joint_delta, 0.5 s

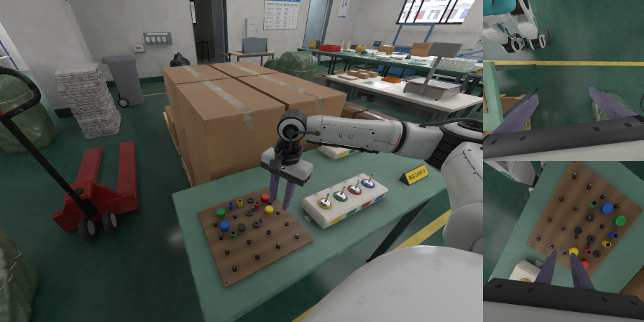R joints 75 75 -78 112 -95 89 -68, 397 -374 82, 0 -1 -100, 97 25 0, 34. L joints 141 60 -124 101 -65 97 -144, 417 342 281, 0 0 -100, 0 100 0, 128. Torso joints 352. Base. Camera 141 -50 528, 66 -46 -59, -58 -82 0

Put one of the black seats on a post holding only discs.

R474383487491455486606500 B500500500
